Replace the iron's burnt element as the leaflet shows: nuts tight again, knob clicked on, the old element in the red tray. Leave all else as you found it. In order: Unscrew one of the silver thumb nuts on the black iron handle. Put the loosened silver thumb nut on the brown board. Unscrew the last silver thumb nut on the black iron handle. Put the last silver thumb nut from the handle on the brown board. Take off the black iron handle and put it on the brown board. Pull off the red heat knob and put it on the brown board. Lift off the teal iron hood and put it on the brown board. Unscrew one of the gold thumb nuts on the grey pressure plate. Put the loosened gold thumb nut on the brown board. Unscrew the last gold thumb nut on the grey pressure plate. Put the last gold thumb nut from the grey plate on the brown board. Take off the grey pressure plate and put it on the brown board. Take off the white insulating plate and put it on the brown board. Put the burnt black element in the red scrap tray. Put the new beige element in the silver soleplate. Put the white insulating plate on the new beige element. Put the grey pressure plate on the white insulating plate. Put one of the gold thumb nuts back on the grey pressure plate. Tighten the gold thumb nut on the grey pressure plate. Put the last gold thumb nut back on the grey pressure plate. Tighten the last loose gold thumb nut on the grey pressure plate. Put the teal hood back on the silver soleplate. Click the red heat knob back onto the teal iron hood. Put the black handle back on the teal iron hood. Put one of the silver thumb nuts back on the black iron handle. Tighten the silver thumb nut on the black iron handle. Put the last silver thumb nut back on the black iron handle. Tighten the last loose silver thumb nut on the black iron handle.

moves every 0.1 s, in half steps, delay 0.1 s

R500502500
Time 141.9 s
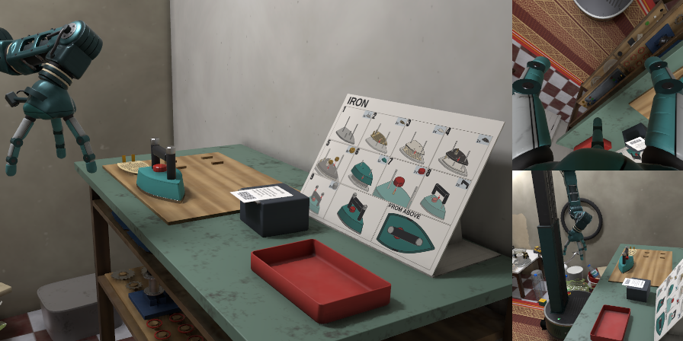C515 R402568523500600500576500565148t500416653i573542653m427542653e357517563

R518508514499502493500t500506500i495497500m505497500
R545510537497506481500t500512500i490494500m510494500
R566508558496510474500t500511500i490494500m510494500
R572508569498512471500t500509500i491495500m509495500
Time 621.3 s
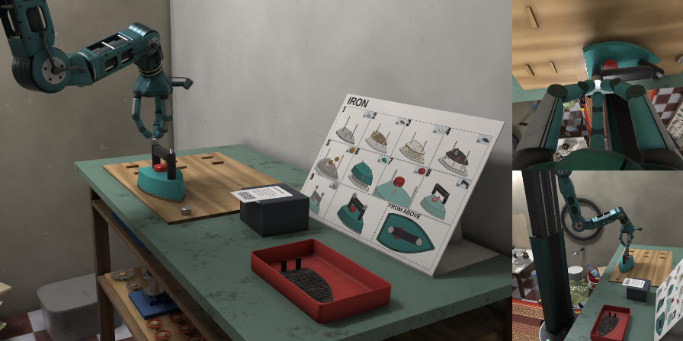C515 R438569605500600499497499400012t500487652i512507653m487507653e394525538

R504506502502374501500
R503506503502374501500
R501512503500400500500
R500522500499440502500
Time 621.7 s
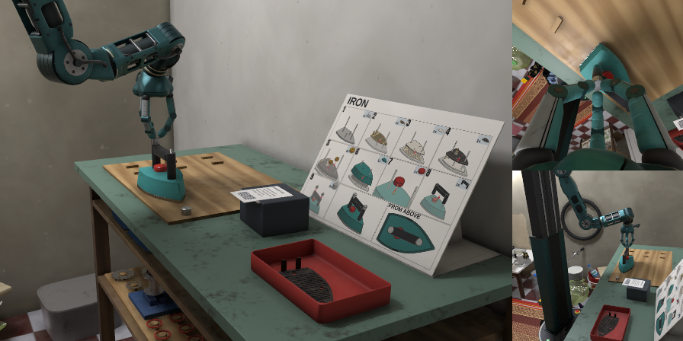C515 R438569605501600501575500434011t500487652i512507653m488507653e404522545

R500524500499502502500
R501520498500570500500t500500501
R501520498498612499500
R498520499497626501500
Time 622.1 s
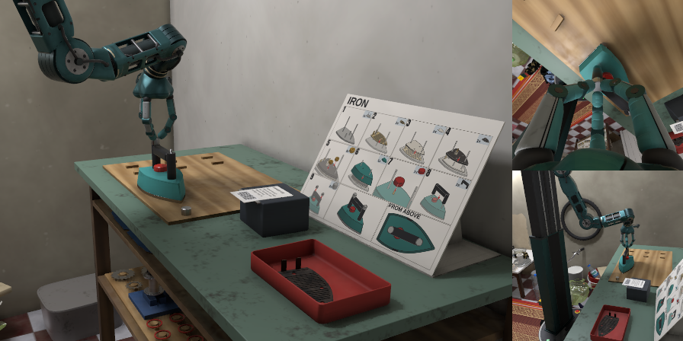C515 R438570605501600501564500423010t500486652i512507652m489507652e405521546

R498520499499628502500
R498520499500626500500m499501501
R500512500501602498500
R500502500501566498500
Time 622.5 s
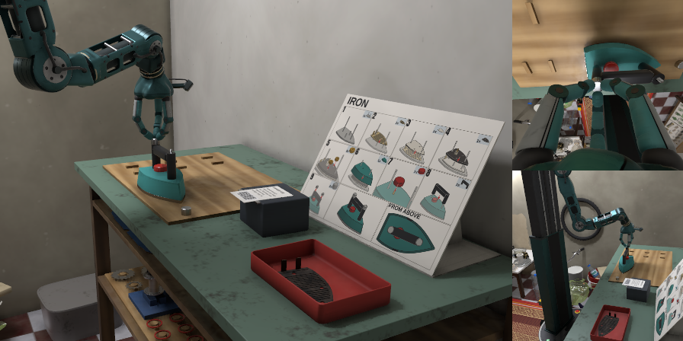C515 R438571605500600499483499401010t500486653i512507652m489506652e395525538

R500496500501508498500
R500498500500444500500t500500499
R500502500500398500500
R502504501502380501500
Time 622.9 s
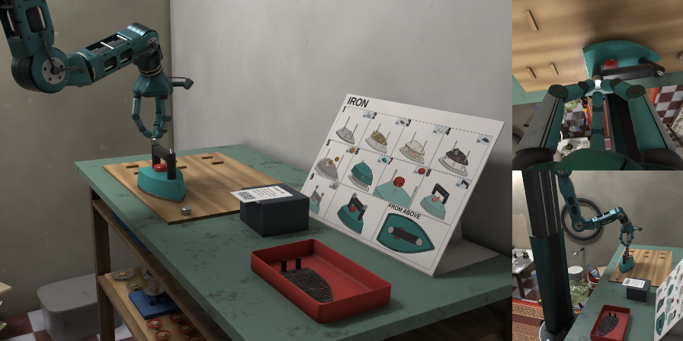C515 R438569605500600499493499400011t500486652i512507653m488507653e394525538

R504504502502396501500
R504504502502444501500
R502506501500482500500
hold
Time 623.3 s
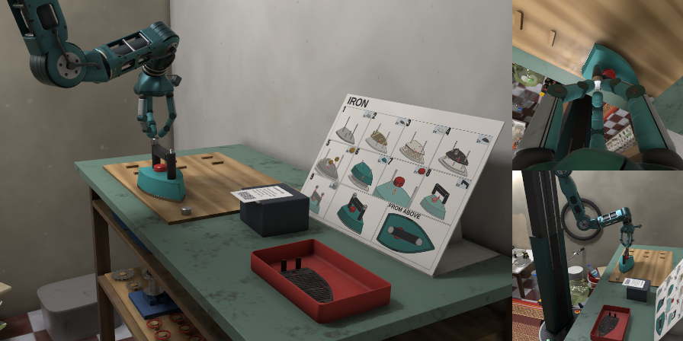C515 R438569605500600500549500413011t500486652i512507653m488507653e401523543

R498506499
hold
R500506500500496500500
R500508500500456500500
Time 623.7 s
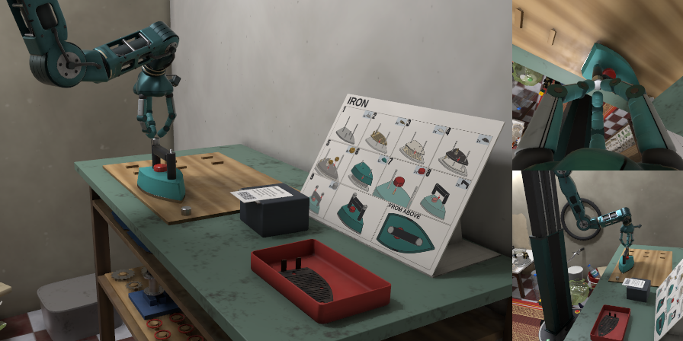C515 R438569605500600500549500413011t500486652i512507653m488507653e401523543

R500508500500414500500
R502516501500418500500
R502526501499456502500
R500524500499524502500
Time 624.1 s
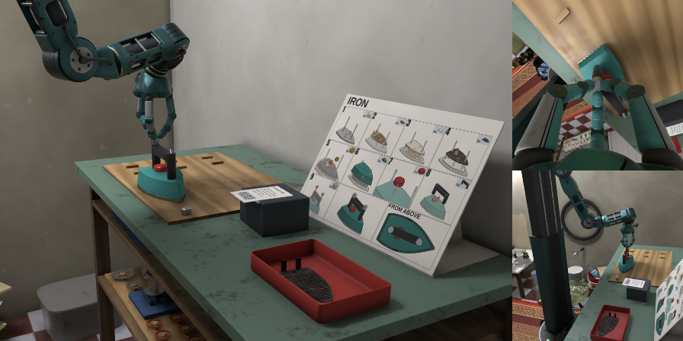C515 R438571605501600500583500445011t500486652i512507652m488507653e406521548

R498520499500586500500m501500500
R499520497500618500500t500500501
R498520499499628502500
R498520499499626502500m501499500
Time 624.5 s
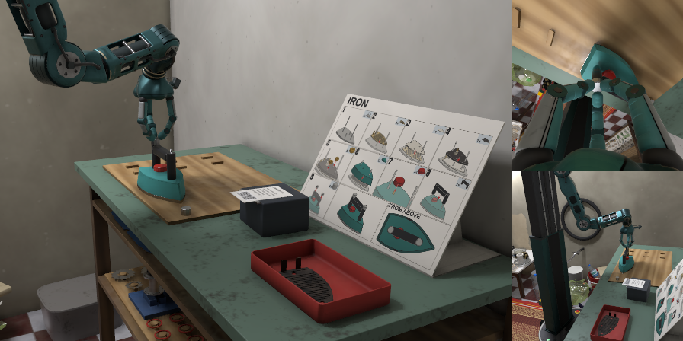C515 R438571605501600500540500408011t500486652i511507652m487507653e401523543

R498518499500622500500i501501501
R498508499500592500500
R498498499502552501500
R500496500500488500500t500501500
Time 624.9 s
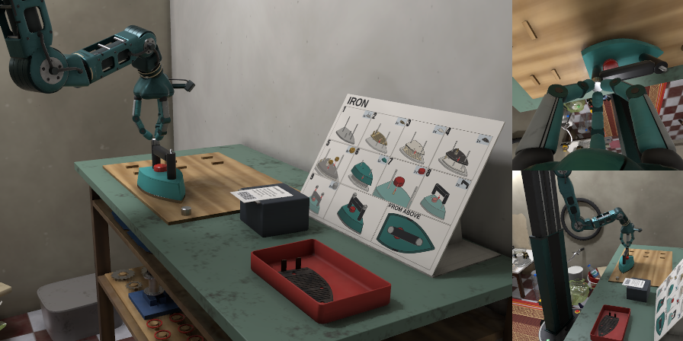C515 R438570605500600499469499405012t500485653i512507653m488507653e393525537

R500500500500426500500
R500502500500388500500i499500500
R502504501502378501500
R504504502502376501500
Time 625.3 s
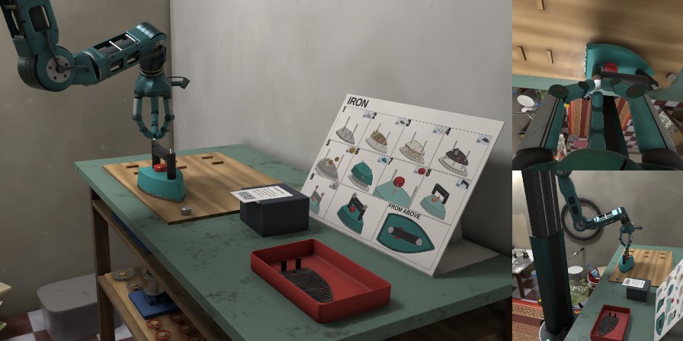C515 R438569605500600499521499402011t500487653i512507653m488507653e396525539

R501506503502376501500
R501514503502402501500
R500526500499442502500
R500526500499510502500
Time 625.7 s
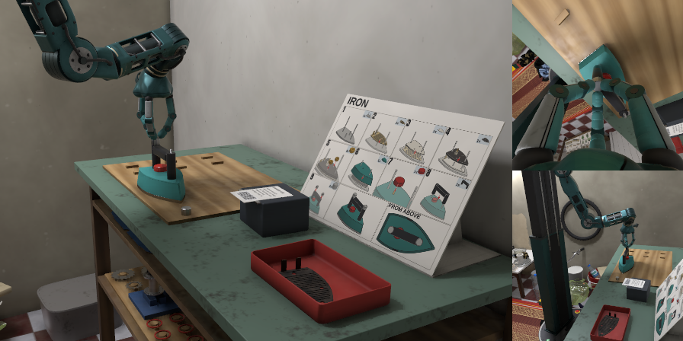C515 R438570605500600501583500444010t500487653i512507653m488507652e406521547

R500522500498576499500
R500522500497616501500m500500501
R500522500499628502500
R498520499500626500500
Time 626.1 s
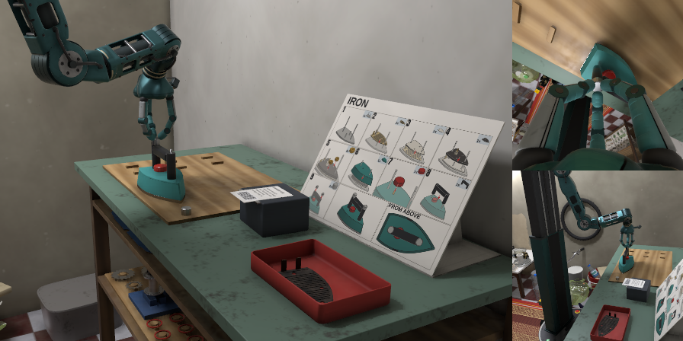C515 R438571605500600500544500410011t500486653i512507653m488507652e402522544

R498520499500624500500t500500499m499500501
R500512500501600498500t500500499i499500499
R498498499501564498500
R498494499501502498500
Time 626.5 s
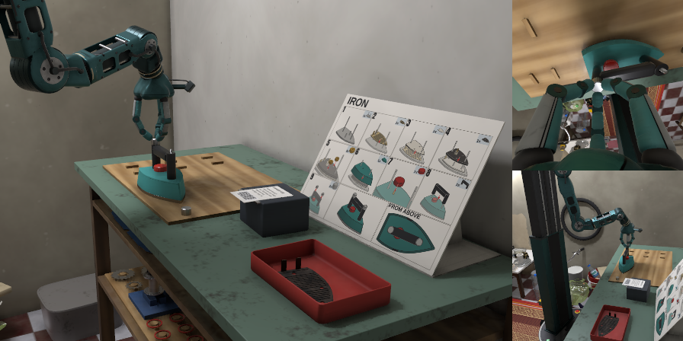C515 R438571605500600499470499405014t500484653i513508653m487508653e394525537

R500498500500436500500t500502499
R503502499500394500500t500501500
R504504502502378501500
R503504503502376501500
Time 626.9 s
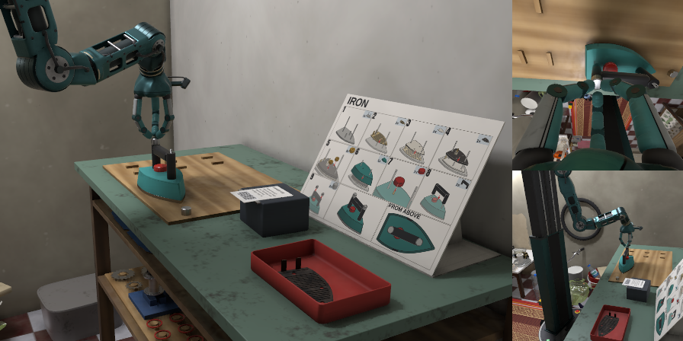C515 R438569605500600499517499401011t500486652i512507652m487507653e396525539

R501504503502374501500
R502512501500396500500
R500524500499434502500
R498526499499496502500
